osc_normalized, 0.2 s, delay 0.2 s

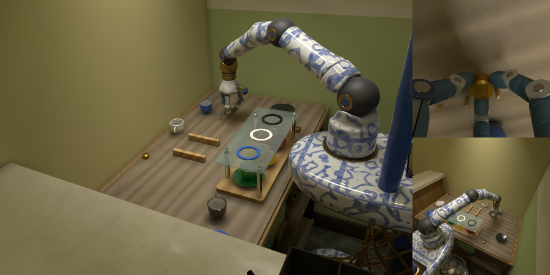R 595 -294 72, 0 -1 -100, 76 64 0, 20, tips 0 -18 146, 16 9 146, -15 9 145. Base. Camera -21 1014 839, 42 -74 -53, -89 -46 -7

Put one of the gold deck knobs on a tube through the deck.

[-0.229, 0.062, 0.169, 0.002, 0.002, 0.261, 0.93, 0.000, 0.000, 0.000, -0.001, -0.006, -0.001, 0.000, 0.000, 0.000, 0.000, 0.000, 0.000]
